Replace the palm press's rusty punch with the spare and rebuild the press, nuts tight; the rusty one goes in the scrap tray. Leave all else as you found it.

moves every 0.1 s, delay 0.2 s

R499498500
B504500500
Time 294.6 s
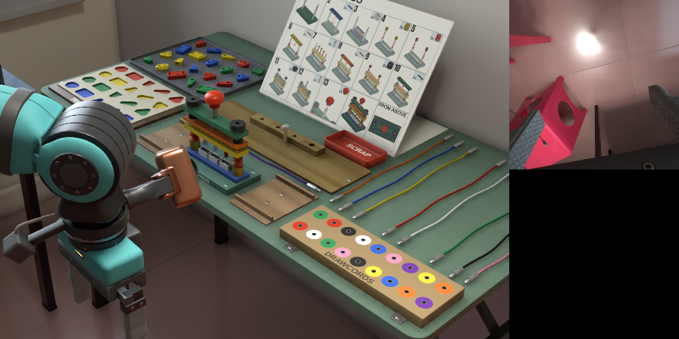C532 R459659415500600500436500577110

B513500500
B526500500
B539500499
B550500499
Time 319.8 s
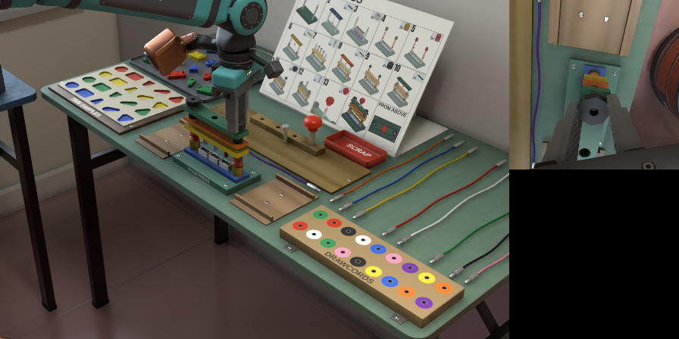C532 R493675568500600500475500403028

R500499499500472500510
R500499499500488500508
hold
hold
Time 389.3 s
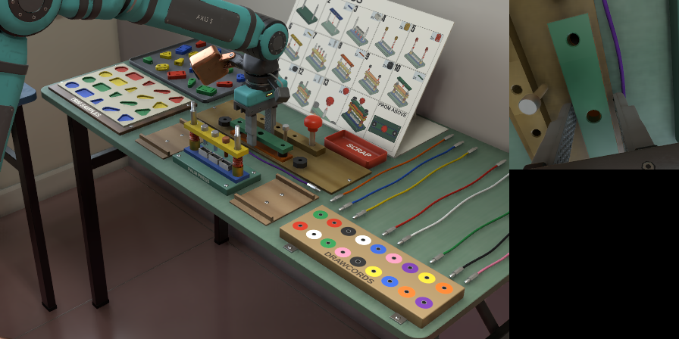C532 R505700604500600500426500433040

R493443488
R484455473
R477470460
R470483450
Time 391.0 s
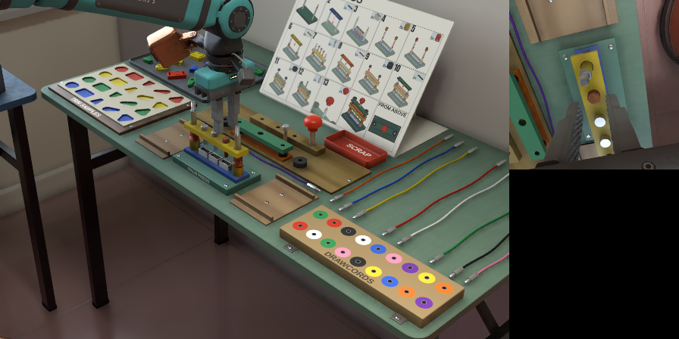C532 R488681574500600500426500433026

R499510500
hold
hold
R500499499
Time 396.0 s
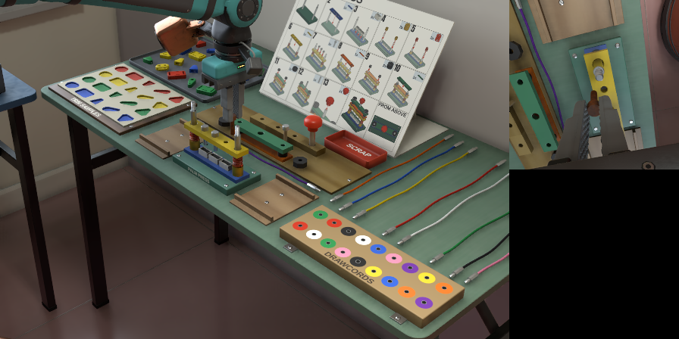C532 R494674576498600502424500435012

R561499520511501508500
R561500520511500508500
R560500520511500508500
R560500520511500508500
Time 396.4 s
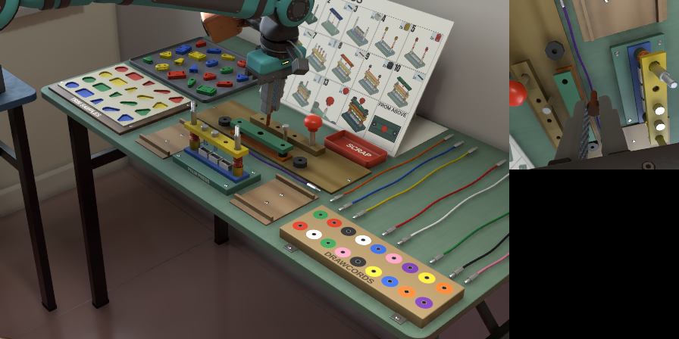C532 R514673583488598513423499436012

R560500520511500509500
R560502520511500509500
R558508520512500509500
R554517519513500510500
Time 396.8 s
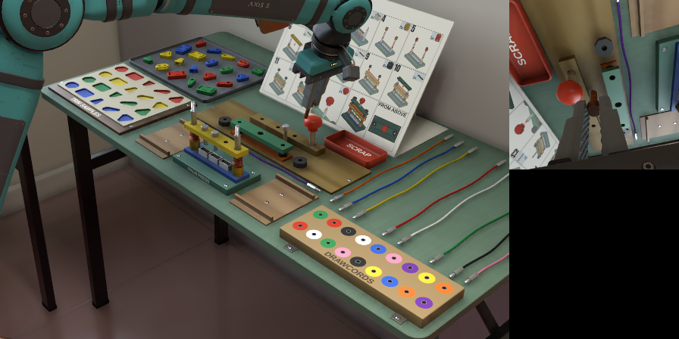C532 R534673590478594525423499436012

R542531516512500509500
R530542512511501508500
R515542508508501506500
R506534504506501504500
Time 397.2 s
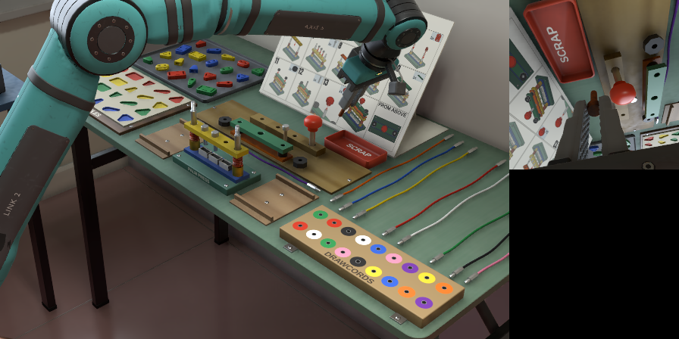C532 R551680596468587537424499435012

R500520501
R499509500502500501500
hold
hold
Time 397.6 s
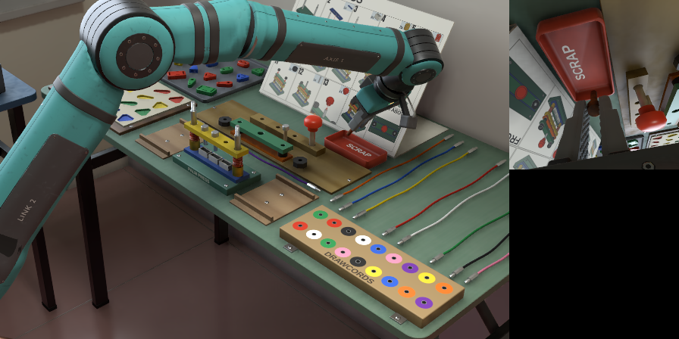C532 R554691597464583543423500436012

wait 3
R498499501
hold
R498498501
hold
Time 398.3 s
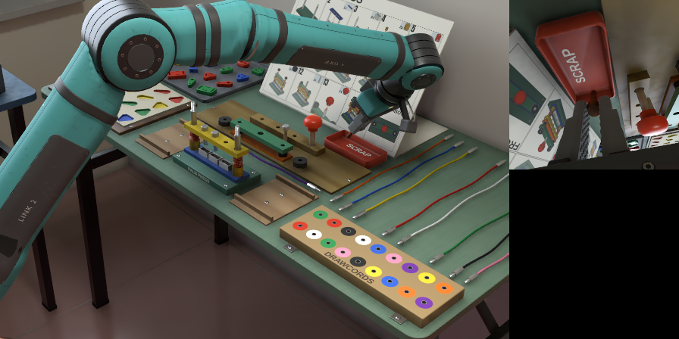C532 R554692597464582543423500436012

hold
R500507501
R501515502
R501520502
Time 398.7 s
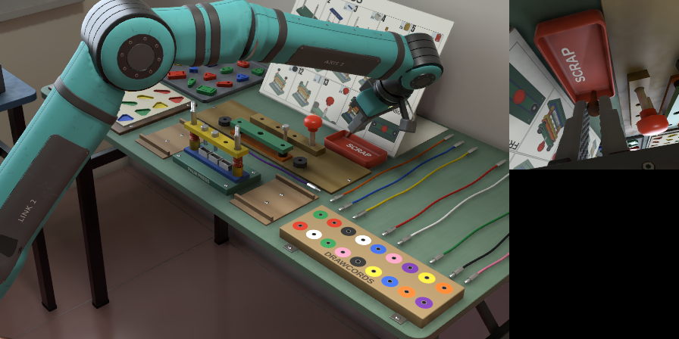C532 R554691598464582543423500436012

R500517501
R499510500
hold
hold
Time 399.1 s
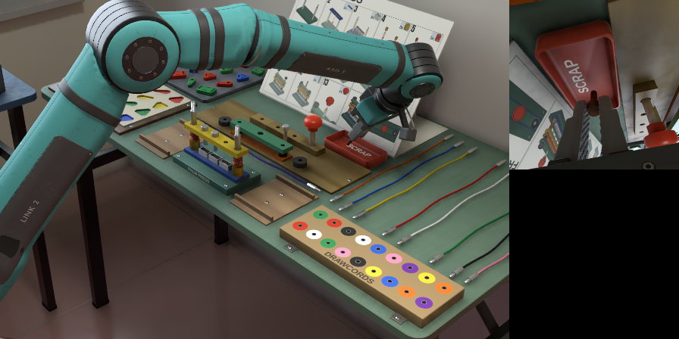C532 R555698598464582543423500436012

hold
hold
R499499500500500500516
hold
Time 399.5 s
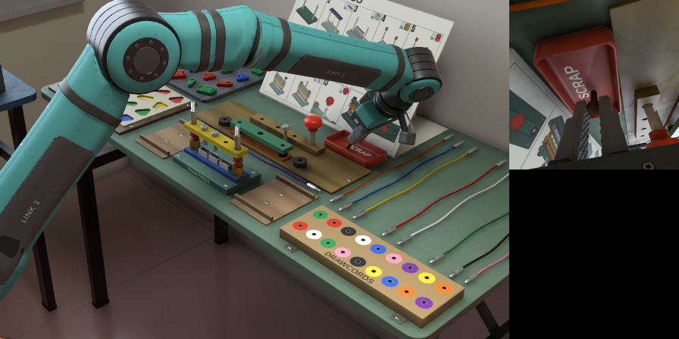C532 R555698598464582543423500436012

hold
hold
R500493498
R503484494
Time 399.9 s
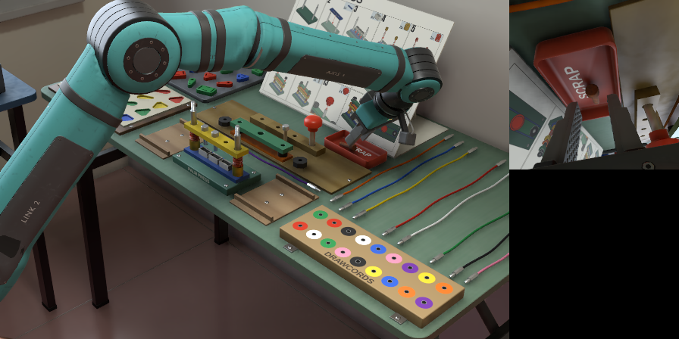C532 R555699598464582543423500436028

R506472491497499497500
R507460491492498493500
R500456494487497489500
R490456499484497486500
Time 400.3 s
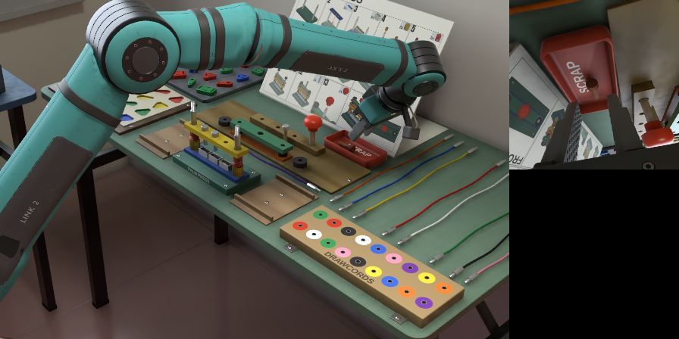C532 R556692596465584541424500435028

R475465505483498486500
R459477512484499486500
R446488517485500487500
R439494519487500488500
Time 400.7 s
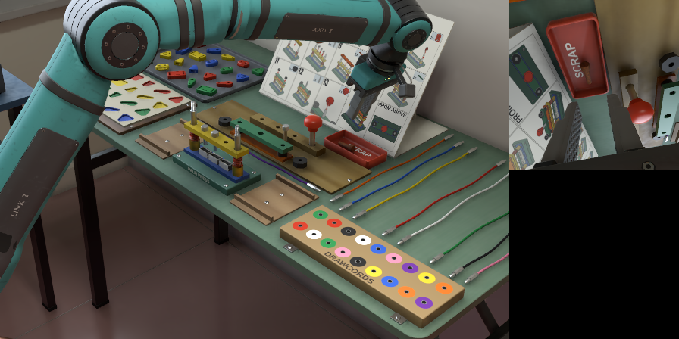C532 R551680597478595524425500433028

R437496520487500488500
R437497520487499489500
R443504518488499490500
R453516514491500492500
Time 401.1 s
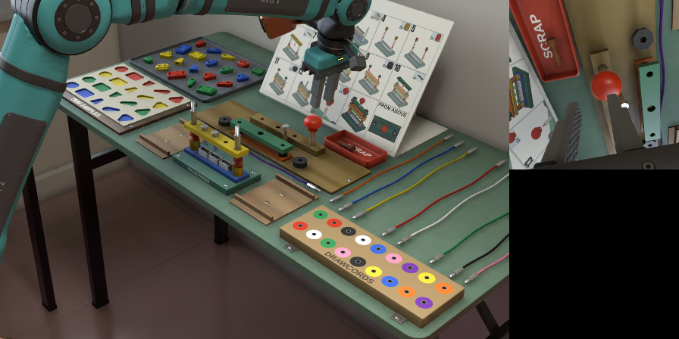C532 R531679603492599509425500433028

R468526509494500494500
R483530505
R493524502
R498515500
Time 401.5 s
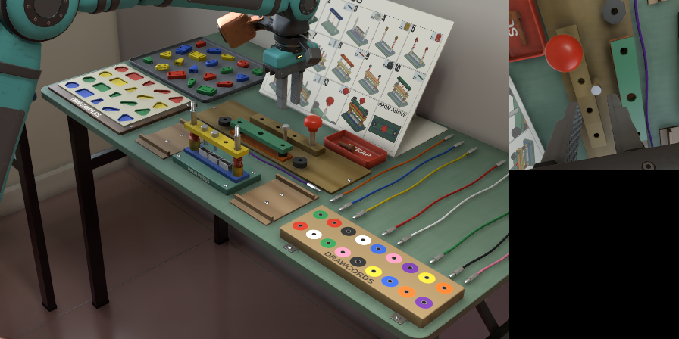C532 R518686607500600500425500433028

hold
hold
hold
hold
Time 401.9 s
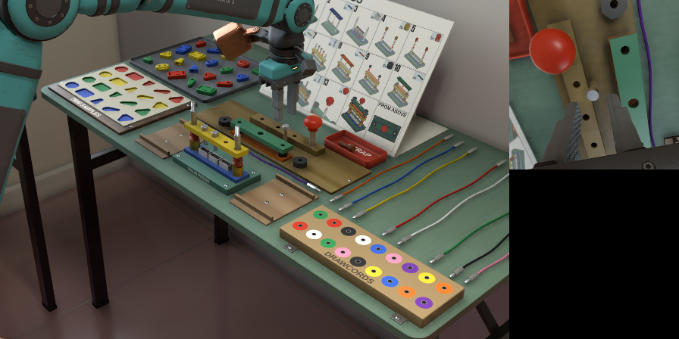C532 R518690607500600500426500433028

hold
R500499499
hold
R501499498
hold
R500498499
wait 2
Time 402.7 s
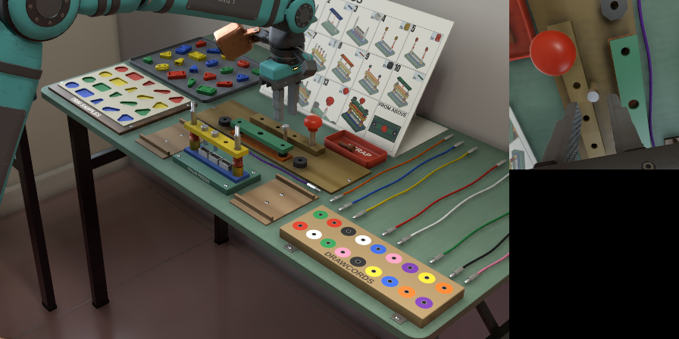C532 R518690607500600500426500433028

R499507500
R500515500
R500520500
R500518500
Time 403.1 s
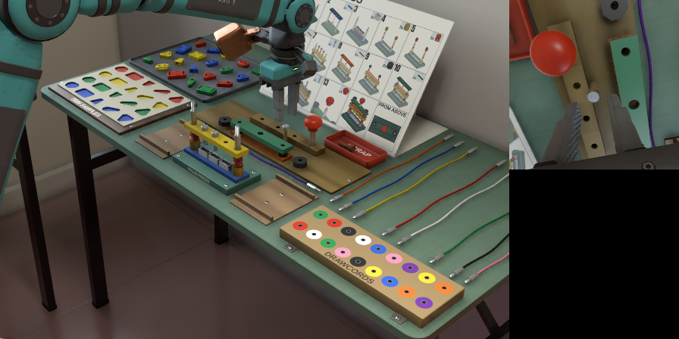C532 R518692607500600500426500433028

R500511499
hold
hold
hold
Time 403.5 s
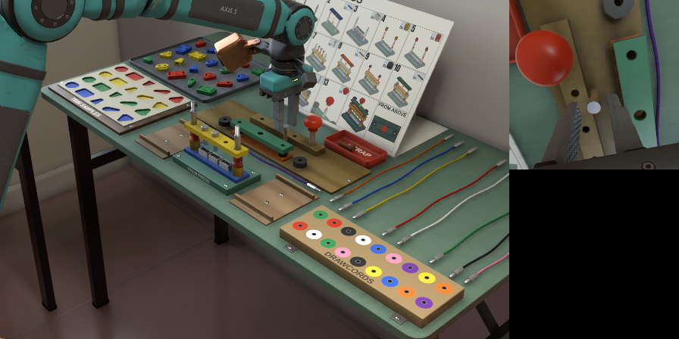C532 R518697607500600500426500433028

hold
R499499500500500500478
hold
hold
hold
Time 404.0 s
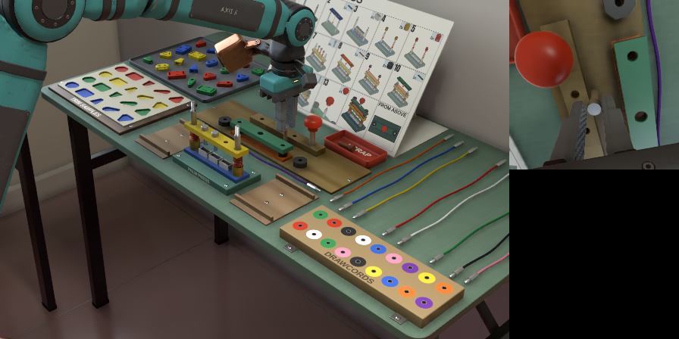C532 R518697607500600500426500433013

R499493499
R499482499
R500468499
R500455499
R494447494
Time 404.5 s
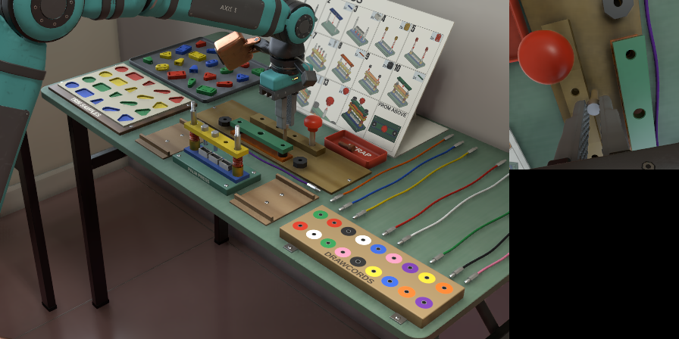C532 R518693607500600500426500433013

R484446484
R472454471
R461469459
R454483451
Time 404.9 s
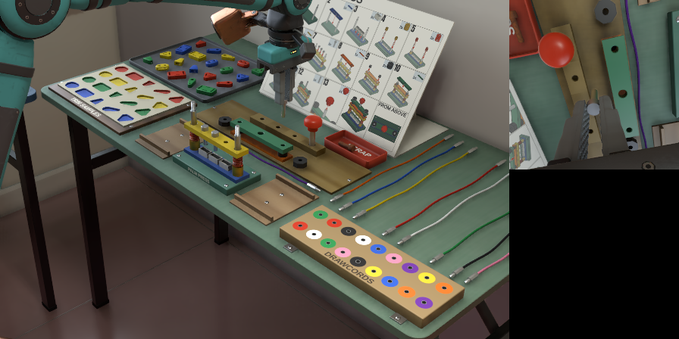C532 R515676603500600500426500433013

R450492447
R449496447
R450498449
R458503457
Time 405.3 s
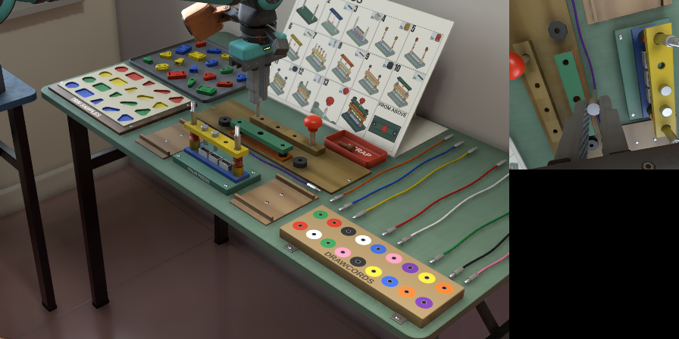C532 R499672587501600500426501433013

R471510469
R484513483
R494511493
hold
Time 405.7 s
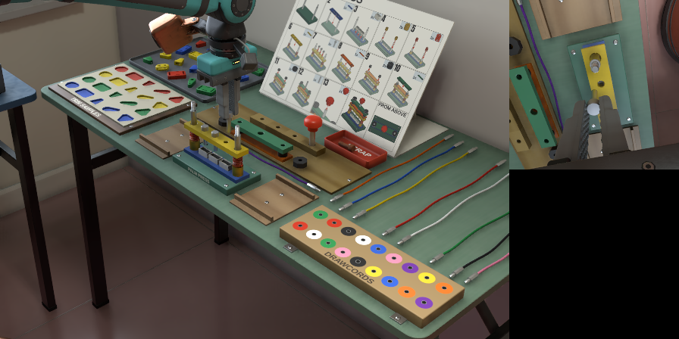C532 R488675575500600500426500433013

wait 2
R499498499
R499499499
R498500499
R499502499
R499504499
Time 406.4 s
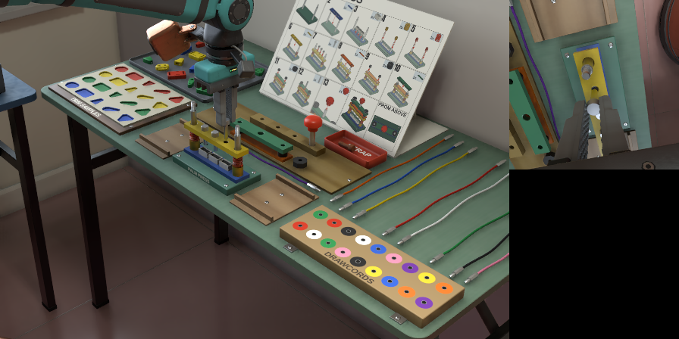C532 R488676574500600500426500433013

R499505499
R499506499
R499506499
R500506500
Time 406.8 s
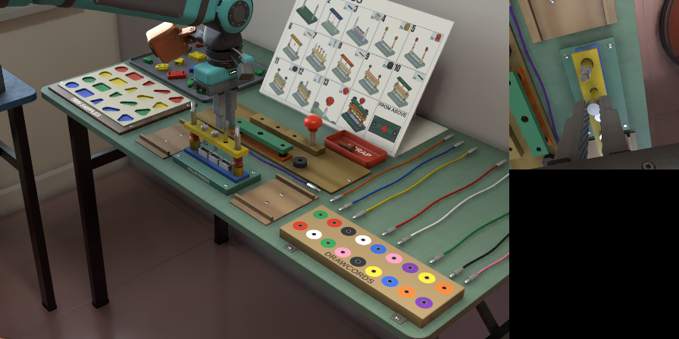C532 R488678574500600500426500433013

R500506499
R499506499
R499506499
R499506500
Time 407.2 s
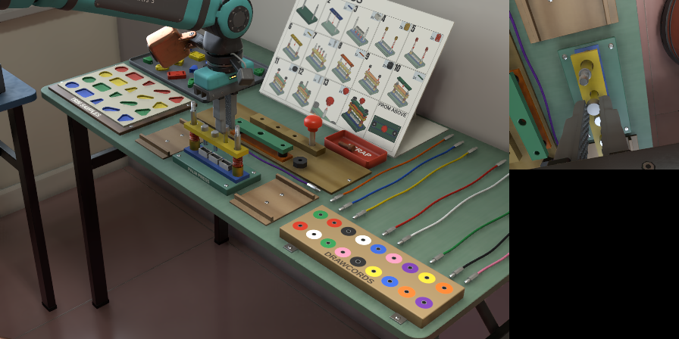C532 R488680574500600500426500433013

R499506500
R499506500
R500505499
R500505499
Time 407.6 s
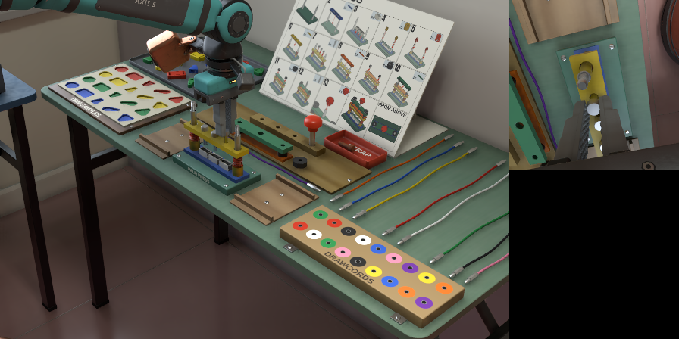C532 R488683574500600500426500433013

R500505499
R499506499
R499506500
hold
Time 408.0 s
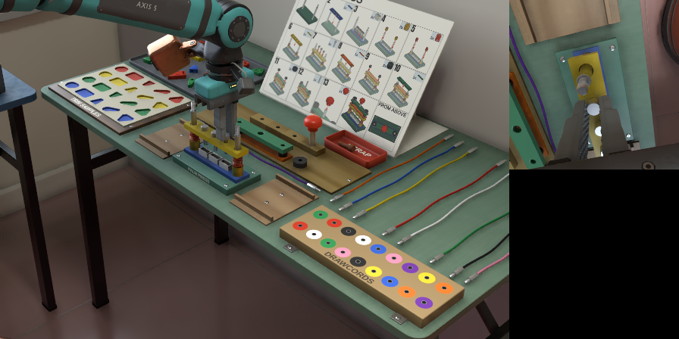C532 R488685574500600500426500433013

hold
hold
R499499499500500500513
hold
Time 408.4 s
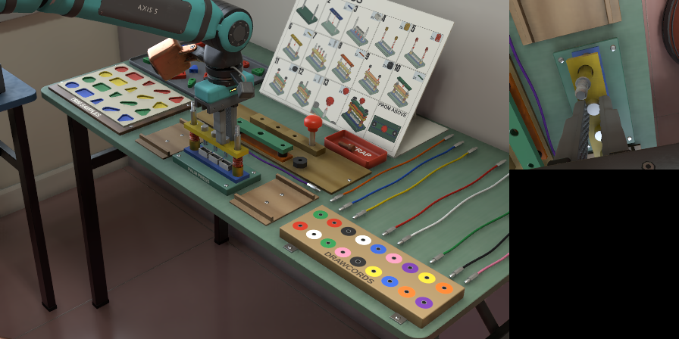C532 R488686574500600500426500433013

hold
hold
hold
R500491500
R500482501
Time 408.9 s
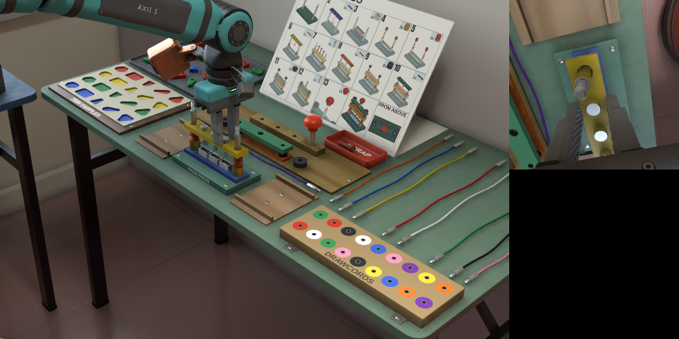C532 R488686574500600500426500433026

R507475511
R514475525
R524483540
R529493550500500500518
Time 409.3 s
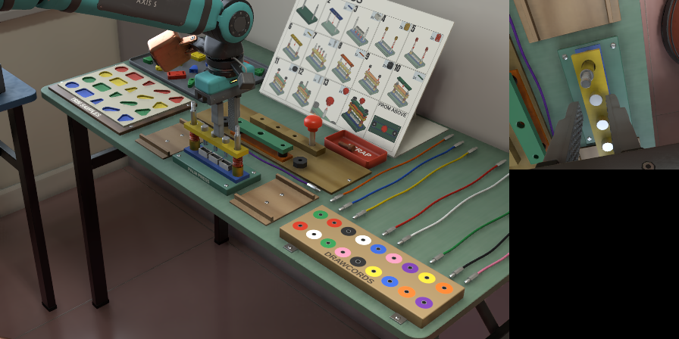C532 R489680577500600500426500433026

R532503554
R532510554
R528523546
R521535536
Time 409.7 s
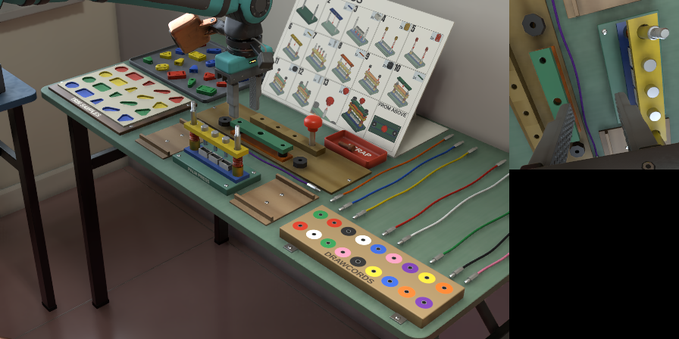C532 R499680594500600499425499433044

R512540523
R506536511
R502523503
hold
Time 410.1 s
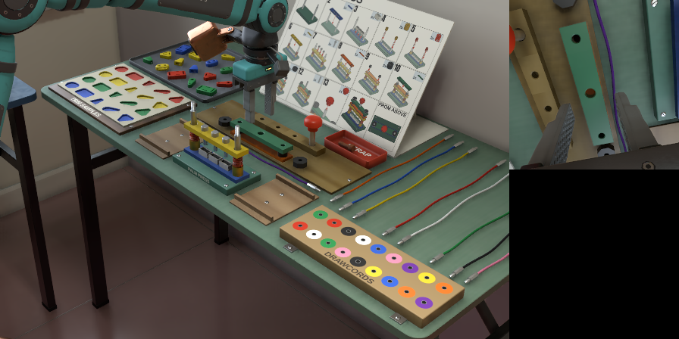C532 R505691604500600499425499433044

hold
hold
R500506500
R500514500
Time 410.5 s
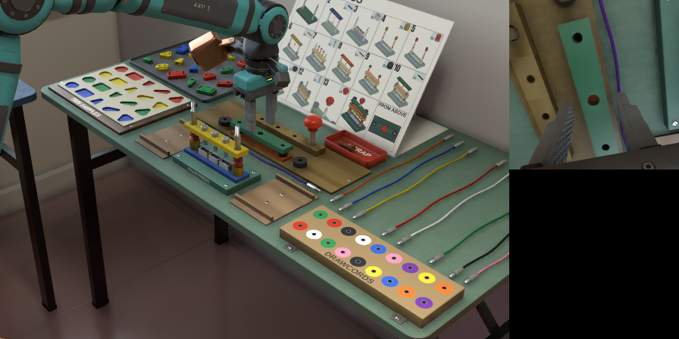C532 R505695604500600500426500433044

R500523500
R499525499
R499522499
R499517499
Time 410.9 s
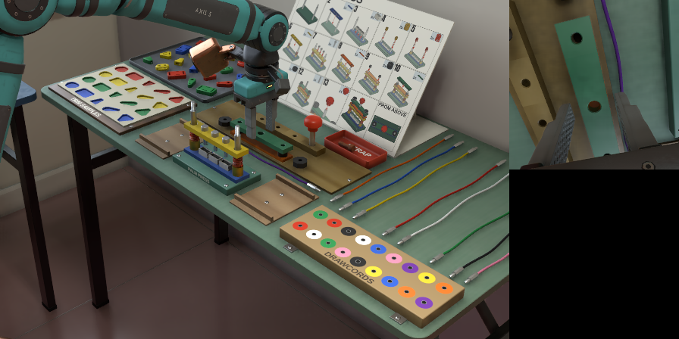C532 R505701604500600500425500433044

hold
hold
hold
R500499499
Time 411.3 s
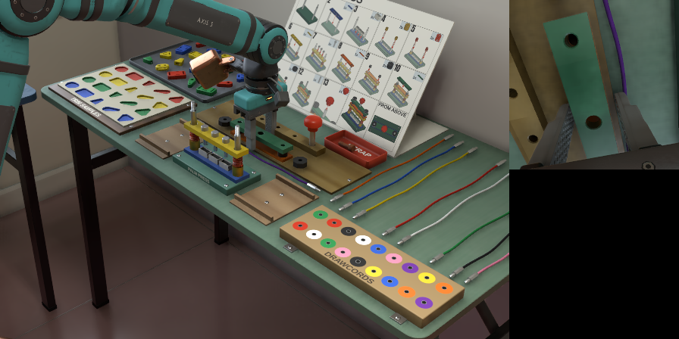C532 R505705604500600500425500433044

hold
hold
R499499500500500500471
hold
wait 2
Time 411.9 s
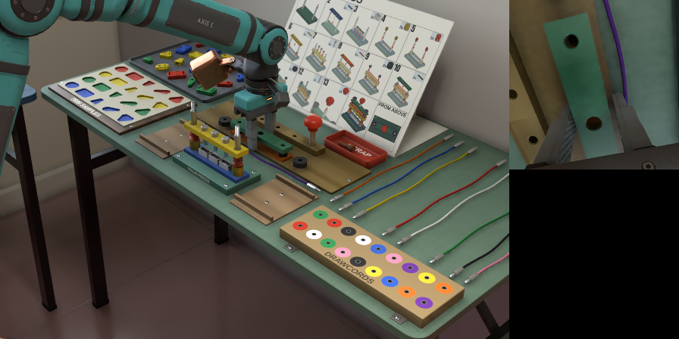C532 R505705604500600500425500433030

R500494499
R500486499
R500472499
R499457499
R499446499
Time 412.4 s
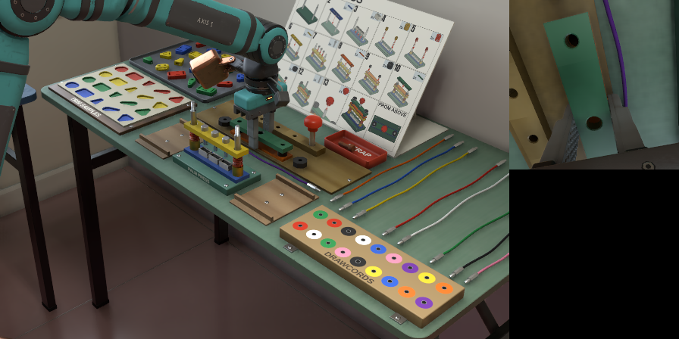C532 R505704604500600500426500433030

R499440499
R496439496
R491441491
R482448482
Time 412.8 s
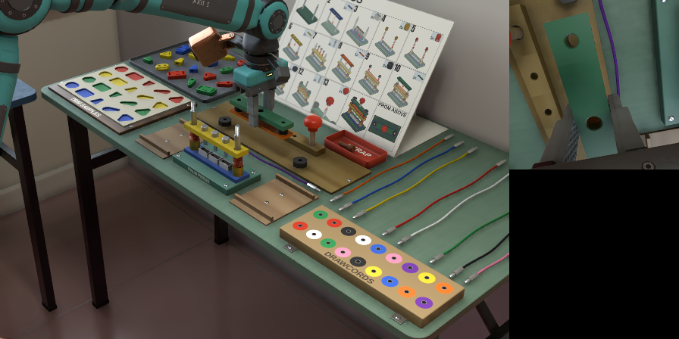C532 R505687604500600500426500433030

R473457473
R465471464
R461482459
R460490458
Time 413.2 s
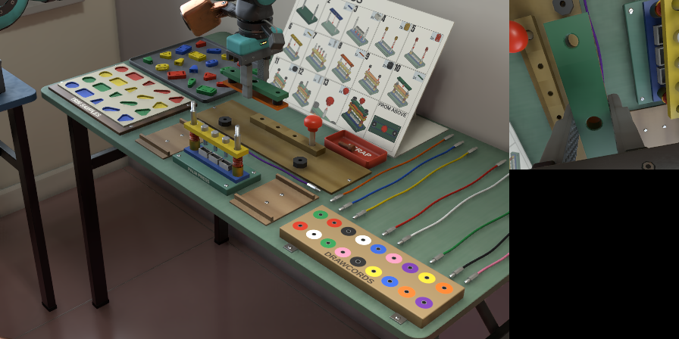C532 R499671598500600500426500433030

R462495461
R468501468
R478507478
R487513487
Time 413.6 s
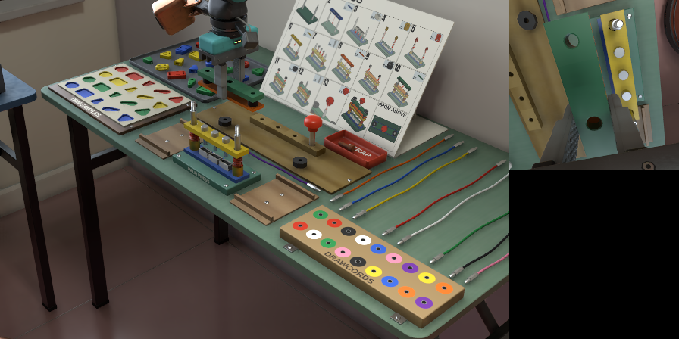C532 R487668585500600500426500433030

R494517494
R497518497
R498517498
R499513499
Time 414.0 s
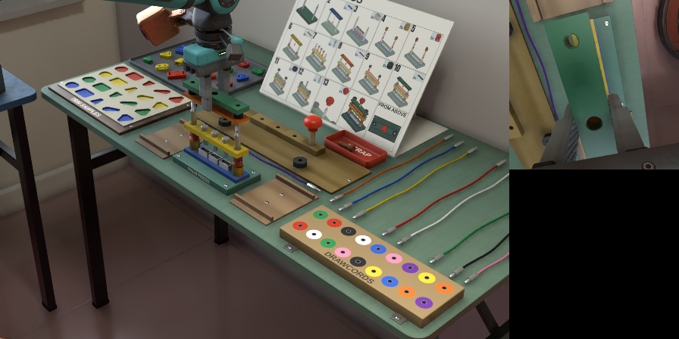C532 R482673581500600500426500433030

R499507499
hold
hold
hold
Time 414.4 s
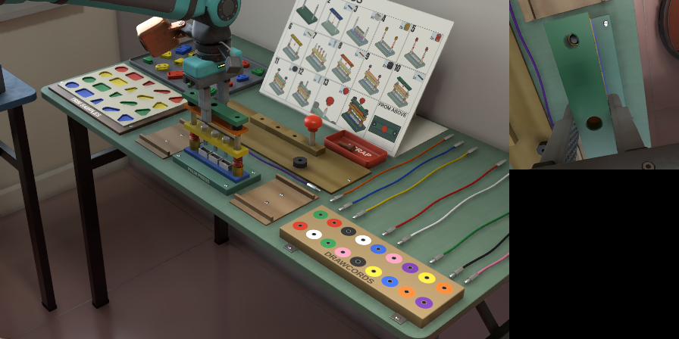C532 R482677580500600500426500433030

R500499500
hold
R500501500
R500502500
R500504500
R500505500
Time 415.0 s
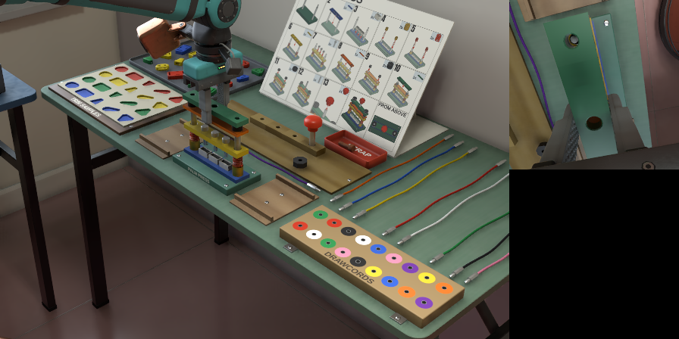C532 R482678580500600500426500433030

R500505499
R499498499
hold
hold
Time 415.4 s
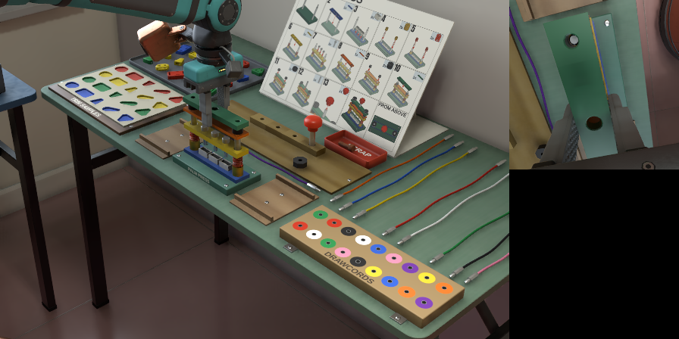C532 R482680581500600499425500433030

hold
R500498500
hold
hold
hold
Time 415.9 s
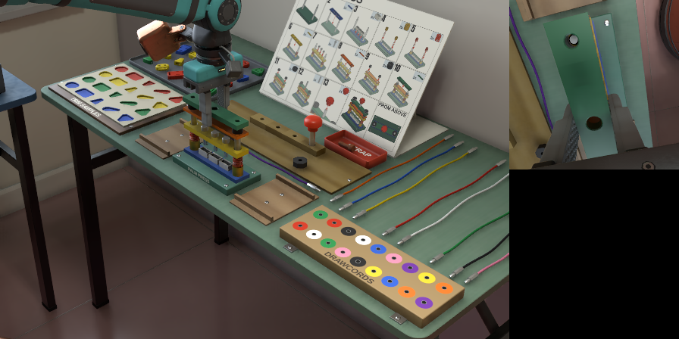C532 R482679581500600500426500433030

R500498499
hold
R500499499
R500500499
R499502499
R499504499
R500498499
hold
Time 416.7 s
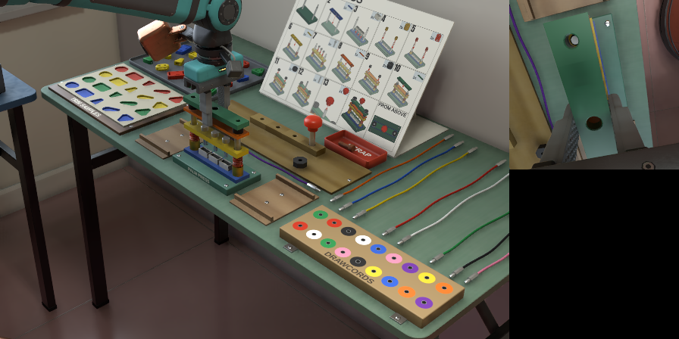C532 R482679580500600499425500433030

hold
hold
hold
hold
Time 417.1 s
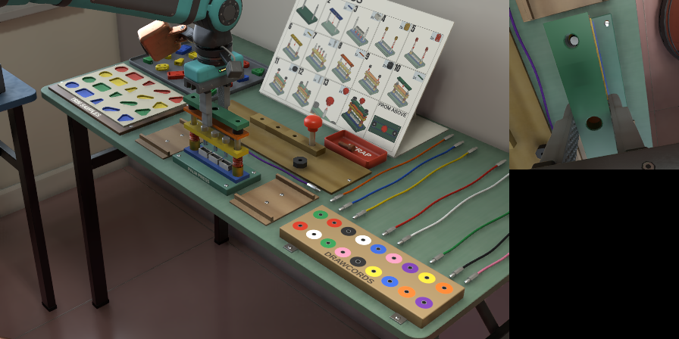C532 R483679580500600500426500433030

hold
R498498499
hold
R498499499
hold
R499501499
